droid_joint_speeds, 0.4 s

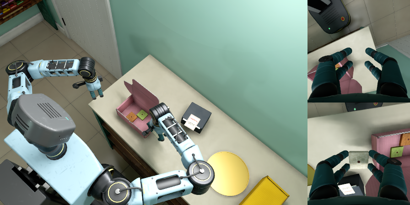R joints 84 44 -98 113 81 -81 -8, 419 -138 116, 0 0 -100, 22 98 0, 44, tips 18 -30 131, 19 30 131, -19 30 131, -19 -30 131. L joints 46 63 -52 126 74 -98 -64, 383 234 149, 0 -1 -100, 50 86 -1, 29, tips 19 22 131, 19 -23 131, -19 -23 131, -19 23 131. Torso joints 731. Base. Camera 54 -388 1270, 37 28 -89, 62 -79 1

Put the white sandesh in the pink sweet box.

[-0.09, -0.77, 0.00, -0.50, -0.03, 0.01, 0.00, 0.74, 0.000, 0.000, 0.000, 0.000, 0.000, 0.000, 0.000, 0.000, 0.000, 0.000, 0.000, 0.000, -0.01, 0.00, -0.01, 0.00, -0.01, 0.01, 0.00, 0.73, 0.000, 0.000, 0.000, 0.000, 0.000, 0.000, 0.000, 0.000, 0.000, 0.000, 0.000, 0.000, 0.006, 0.000, 0.000, 0.000]
